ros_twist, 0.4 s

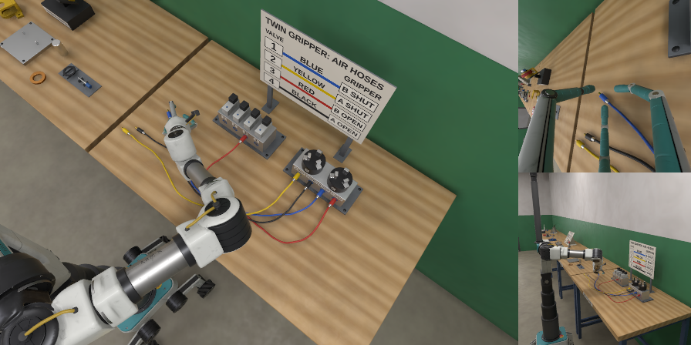R 615 207 940, 39 68 -62, -31 -54 -79, 44, tips 0 -28 200, 24 14 200, -24 14 200. Camera 319 -464 1998, 29 25 -92, 67 -74 1

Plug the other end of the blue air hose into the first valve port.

twist: {linear: {x: -0.005, y: 0.028, z: -0.014}, angular: {x: 0.01, y: 0.00, z: 0.07}}
gripper: {position: 0.044}
thumb: {thumb_x: 0.000, thumb_y: 0.000, thumb_z: 0.000}
index: {index_x: 0.000, index_y: 0.000, index_z: 0.000}
middle: {middle_x: 0.000, middle_y: 0.000, middle_z: 0.000}
